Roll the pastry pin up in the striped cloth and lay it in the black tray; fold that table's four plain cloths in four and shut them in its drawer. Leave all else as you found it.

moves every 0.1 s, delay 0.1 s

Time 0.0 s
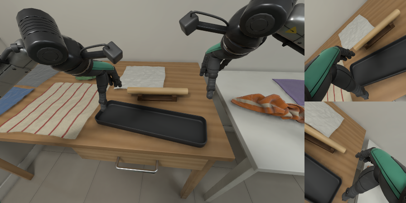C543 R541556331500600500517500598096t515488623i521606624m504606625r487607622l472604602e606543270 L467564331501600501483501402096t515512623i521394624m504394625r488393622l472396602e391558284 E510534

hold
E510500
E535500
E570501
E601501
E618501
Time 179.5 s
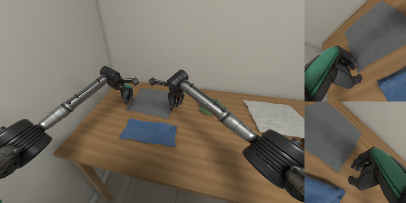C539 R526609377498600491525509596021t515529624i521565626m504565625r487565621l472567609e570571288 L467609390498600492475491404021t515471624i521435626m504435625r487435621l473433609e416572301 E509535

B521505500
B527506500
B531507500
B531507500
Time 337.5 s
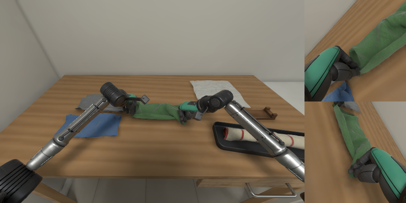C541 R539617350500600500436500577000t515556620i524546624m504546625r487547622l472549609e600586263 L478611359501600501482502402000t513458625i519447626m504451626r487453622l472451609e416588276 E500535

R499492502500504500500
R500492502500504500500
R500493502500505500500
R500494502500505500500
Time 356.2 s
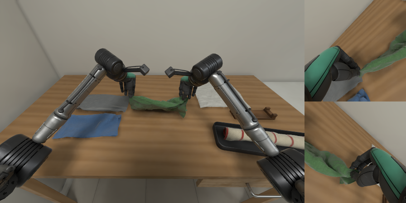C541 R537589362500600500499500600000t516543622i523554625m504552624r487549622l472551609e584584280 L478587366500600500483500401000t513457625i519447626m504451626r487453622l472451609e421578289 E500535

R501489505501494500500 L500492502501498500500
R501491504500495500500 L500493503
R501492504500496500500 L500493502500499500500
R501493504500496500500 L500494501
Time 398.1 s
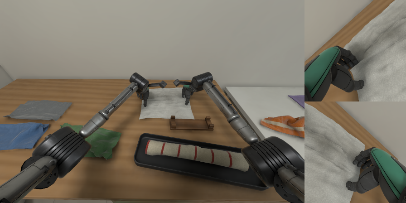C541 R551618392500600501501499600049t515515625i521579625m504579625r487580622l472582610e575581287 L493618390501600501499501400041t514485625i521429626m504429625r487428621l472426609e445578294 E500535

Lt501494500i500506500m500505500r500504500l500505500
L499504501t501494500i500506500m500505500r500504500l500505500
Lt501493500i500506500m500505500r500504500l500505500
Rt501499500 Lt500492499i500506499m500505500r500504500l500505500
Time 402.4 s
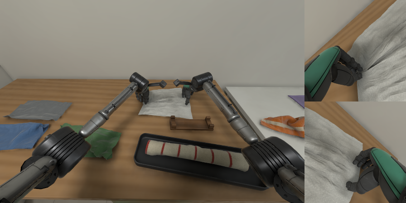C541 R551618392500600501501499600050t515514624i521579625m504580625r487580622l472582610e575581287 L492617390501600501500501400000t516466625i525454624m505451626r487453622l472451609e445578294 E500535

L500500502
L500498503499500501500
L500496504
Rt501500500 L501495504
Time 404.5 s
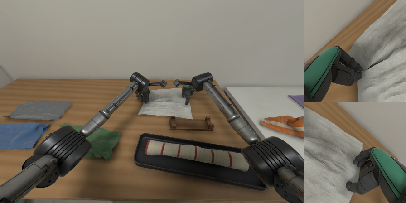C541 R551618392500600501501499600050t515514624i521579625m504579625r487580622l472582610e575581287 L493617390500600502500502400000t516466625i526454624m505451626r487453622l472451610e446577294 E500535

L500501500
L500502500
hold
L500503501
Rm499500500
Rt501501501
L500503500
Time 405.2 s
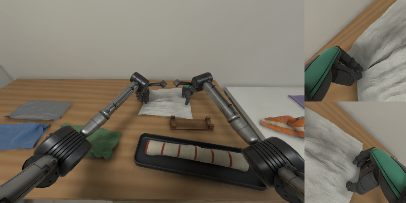C541 R551618392500600501501499600050t515515625i521579625m503579625r487580622l472582610e575581287 L493617390500600502500502400000t516466625i526454624m505451626r487453622l472451609e446577294 E500535

Rm500501500
Rt501501500
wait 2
Lt501477491i494506497m500503497r500496501l499497501
Rm501500500 Lt499498498i496490502m499486501r499484503l496486503
Lt499522500i499470503m499471502r498464502l497468502
Lt500533500i500463501m500464500r499466500l502468499
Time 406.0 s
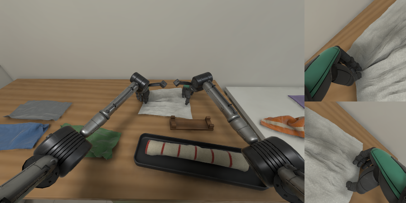C541 R551618392500600501501499600050t515515625i521579625m504580625r487580622l472582610e575581287 L493618390500600502500502400003t515464624i522447626m504444626r487443624l469441612e446578294 E500535

L500502501t500530500i498467498m500469498r502479498l504476497
Rm499500500 Lt500515499i497473495m501477496r502490498l502487497
Lt500504500i497482495m500490498r501494498l501493498
Lt500501500i500495499m500500501
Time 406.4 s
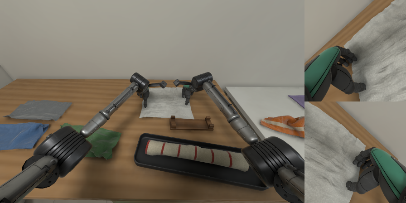C541 R551618392500600501501499600050t515515624i521579625m504579625r487580622l472582610e575581287 L493618390500600501500501400074t515496624i520407624m504406624r487413623l471411609e446577294 E500535

Lt500501500i501505502m500505502
Li502508503m500505501r500499500
Rt501500500
Rm500499500 L500502501m500502500
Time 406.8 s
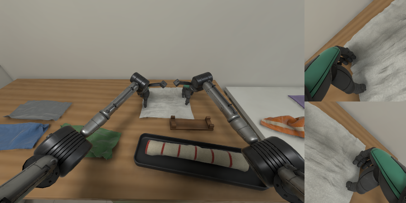C541 R551618392500600501501499600050t515514624i521579625m504579625r487580622l472582610e575581287 L493618390500600501500501400072t515496624i521409625m504409625r487410621l472408608e446577294 E500535

Li500501500
L500503500
hold
Rt500501500
Rm501500500
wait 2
Rt500500501
Rm500501500
Rm500501501
Rm499501500 L500504500t501501500
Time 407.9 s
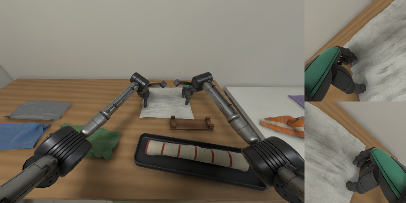C541 R551618392500600501501499600050t515515625i521579625m504579626r487580622l472582610e575581287 L493618391500600501500501400071t515496624i521410625m504410625r487410622l472408608e446577294 E500535

Rt500500499
hold
L500503501m499501500
hold
Rt501500500
L500503500t501500500
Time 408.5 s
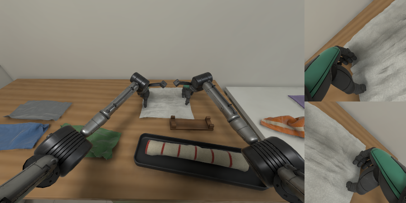C541 R551618392500600501501499600050t515514624i521579625m504580625r487580622l472582610e575581287 L493618391500600501499501400071t515496624i521410625m503411625r487410622l472408608e446577294 E500535

hold
Rt501500501m501500501
Lt500494500i500506500m501506500r500506500l500506501
L500504500t500489500i500511500m501511500r500511500l500511501
Lt500487500i500512500m501512500r500512500l500511500
Lt500488500i500512500m500512500r500512500
Lt501488500i500512500m500512500r500512500l500507499
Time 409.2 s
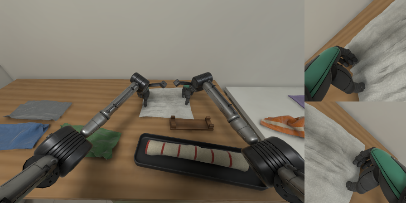C541 R551618392500600501501499600050t515515625i521579625m505580626r487580622l472582610e575581287 L493618390500600501499501400052t514489624i521421625m504422625r487421622l473421610e446577294 E500535

Lt501489500i500510500m500506500r500505500
Rm499499500 Lt501490500i500506500m500505500r500505500l500505500
Lt501497500m500501500r500506500l500507500
Lt501489498i499507498m500505499r500508500l500509500
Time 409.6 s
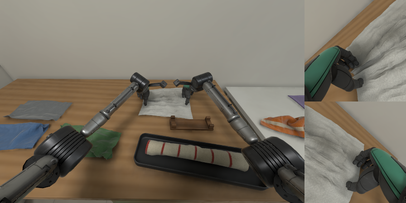C541 R551618392500600501501499600050t515515625i521579625m504579626r487580622l472582610e575581287 L493618391500600501500501400033t514480625i521432626m504431625r487431622l472427609e446577294 E500535

Rt500499500 Lt502480495i499512497m500507498r500507500l500508500
L500504501t502478494i499512497m500508498l500505500
Lt502484496i500509498m500506499r500504500l500504500
Rm500501500 Lt500495499m500504500r500504500l500504500
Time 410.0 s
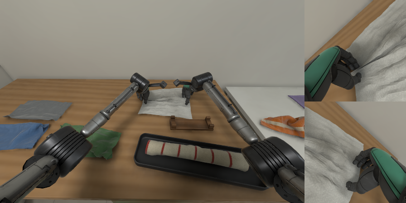C541 R551618392500600501501499600050t515514625i521579625m504578625r487580622l472582610e575581287 L493618390500600501500501400005t516461620i520443623m504439623r487439622l472437609e446578294 E500535

L500503500t500502502i500502501m500502501r500504500l500504500
Lt499504502i500501501r500504500l500504500
Lt499504502m500501501r500504500l500504500
Lt499504501r500504500l500504500
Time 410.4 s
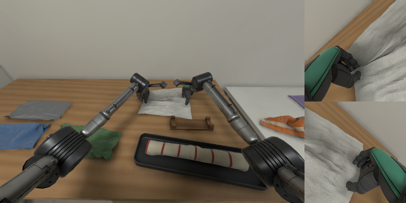C541 R551618392500600501501499600050t515514624i521579625m504579625r487580622l472582610e575581287 L493618391500600502500502400005t516464622i520445624m504442624r487444622l472442609e446578294 E500535

Li500499501m500501501
Rm501501499 Lt500504501
L500505500t500504501
Rm501501500 Lr500501500l501501500
Rt501499500m500500501 L500504500499500500500
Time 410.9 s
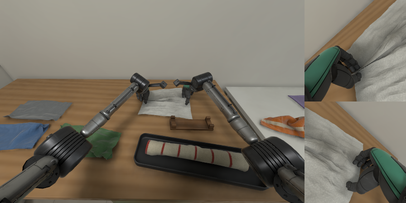C541 R551618392500600501501499600050t515514624i521579625m505580625r487580622l472582610e575581287 L493618391500600502499502400007t516467623i520445624m504444624r487448622l473446609e446578294 E500535

hold
Lt500503501
hold
Rm499500500 Li501498501
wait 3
R501505500501500500500 Lr500501500l500501500
hold
hold
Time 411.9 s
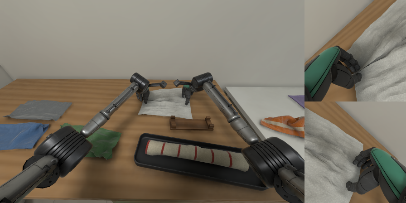C541 R551618392500600502501498600050t515514624i521579625m504579625r487580622l472582610e576581287 L493618391500600502500502400008t516467623i521445624m504444625r487449622l473447609e446578294 E500535

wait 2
R500506500
hold
Rt500501500
hold
Rt500505500i500495500m500494500r500494500l500496500
Rt500511500i500489500m500489500r500488500l500491500
R501505500t500512500i500489500m500488500r500487500l500490500
Rt500512500i500494500m500495500r500494500l500490500
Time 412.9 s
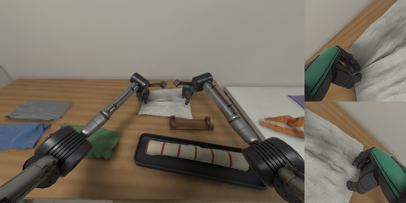C541 R551618392500600501501499600035t515520624i521570625m504570625r487569622l472573610e576581287 L493618391500600502500502400008t516467623i521445625m504444625r487449622l473447609e446578294 E500535

Rt500509500i500496500m500495500r500496500l500496500
Rt500504500i500497500l500497500
Rt501505500
Rt501509498i500495499m501498499r500495500l500494500
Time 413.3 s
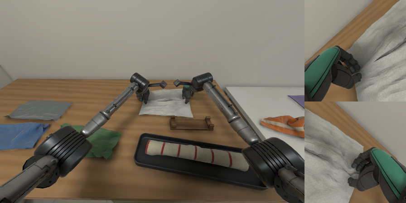C541 R551618392500600502501498600025t514525625i521566625m504565625r487565622l472568610e576581287 L493618391500600502500502400008t516468623i521445625m504444625r487449622l473447609e446578294 E500535

Rt502519495i500491498m501495499r500495500l500494500
Rt502521493i500489497m500494498r500495500
R500504500499500500500t501512496i500493498m500496499l500497499
Rt500501500i500498500r500497500l500497500
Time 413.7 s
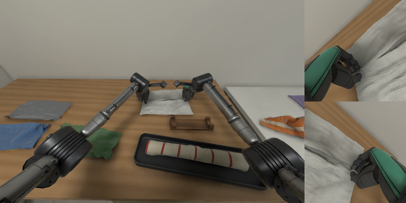C541 R551619392500600502501498600001t516543620i521558623m504560624r487560622l472562609e576581286 L493618391500600502499502400008t516468623i521445624m504444625r487449622l473447609e446578294 E500535

R500503500t499496502i500500501m500500501
Rt499494503i500501501r500498500l500498500
Rr500498500l500498500
Rt500496502m500500501r500498500l500498500
Rt500496501r500498499l500498500
Rt500501500i500499500m500498500
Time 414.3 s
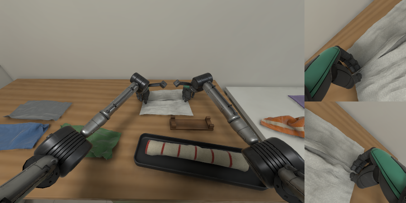C541 R551619392500600502501498600006t515538623i521558624m504559624r487555621l472557609e575581286 L493618391500600502500502400008t516468623i521445624m504444625r487449622l473447609e446578294 E500535

Rt501509497i500495499m500496499r500499500
Rt502516493i499491497m500495498
R501503500t502515494i499492497m500495499r500499500l500499500
hold
Ri500492497r500499500l500499500
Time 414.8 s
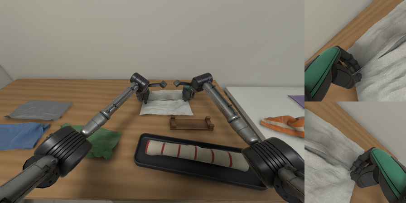C541 R551619392500600501501499600000t516542621i520556624m504556624r487555622l472557609e575581286 L493618391500600502500502400008t516468623i521445624m504444625r487449622l473447609e446578294 E500535

Rt502514494i500491497m500496498r500498500l500498500
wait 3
R500502500m501495499
hold
R500503500t502515494
Ri499490497r500499500
Rl501499500
Rm500495498
Rt502516494i500490496r500499500
Rl500499500 Lt499505502i500495502m500496502r500496501l499496501
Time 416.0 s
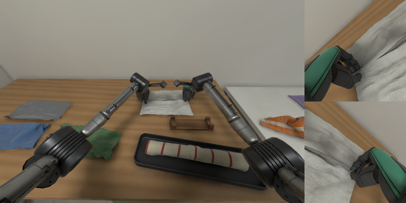C541 R551618392500600502501498600000t516542622i521555625m504555625r487552622l473554609e575581286 L493618391500600502500502400008t516468623i521445624m504444625r487449622l473447609e446578294 E500535

Ri500489496m500494498 Lt499517502i500480503m499481503r499481503l498484503
Rt502517493 Lt499531502i500469503m500465502r499462501l498465500
Rr500499500l500499500 L499505500t500532500i500467501m500464500r500462499l500463496
Lt501525498i500468497m500471498r501476497
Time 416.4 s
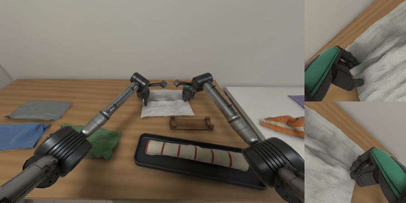C541 R551618392500600502501498600000t516542623i522555625m504555625r487551622l473553609e575581287 L493618391500600502499502400063t515494626i521418628m504414627r486414624l470414610e446578294 E500535

L499506501t501517497i500476495m500481497r501488498l502488496
Lt500512497i500483495m500488497
Li500499500
Lt500497501i500508503m500502501r500504500l500502501
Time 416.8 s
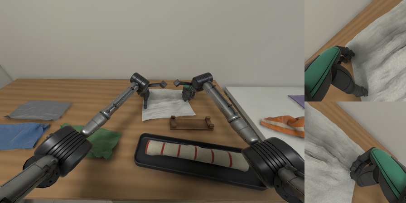C541 R551618392500600501501499600000t516542623i522555625m504555625r487550622l473552609e575581286 L493618391500600501500501400096t515509623i521394623m504395623r487403622l472404607e446577294 E500535

Lt500488503i500512503m500508502
L500503500t500482503i500511502m500509502
Lt500478502i500510501m500509501
hold
